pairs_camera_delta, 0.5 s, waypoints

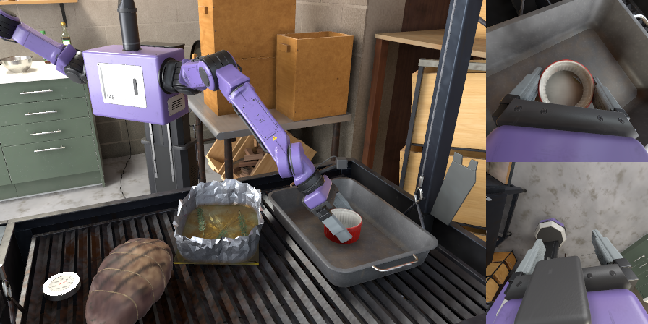R -928 -258 1183, 2 91 41, -91 -16 39, 94. L 252 151 961, 66 75 9, -34 40 -85, 91. Camera 578, -2 -91 -41

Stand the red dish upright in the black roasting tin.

R: position x=-1 y=+0 z=+1 | L: position x=+0 y=+3 z=+2 rotation rx=-0.2 ry=-0.2 rz=+0.4 grip=-10
